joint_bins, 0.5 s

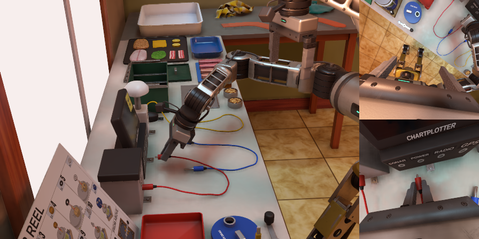R joints 92 57 -92 97 -116 76 -114, 558 -326 48, 46 -18 -87, -37 -93 0, 15. L joints 154 -7 -114 50 158 -111 56, 338 -47 398, 0 0 -100, 0 -100 0, 110. Torso joints 323. Base. Camera 909 698 769, -32 -81 -49, -92 39 -4

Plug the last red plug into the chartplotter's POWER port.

128 129 129 122 130 126 121 1 128 128 128 128 128 128 128 255 128 128 128 128
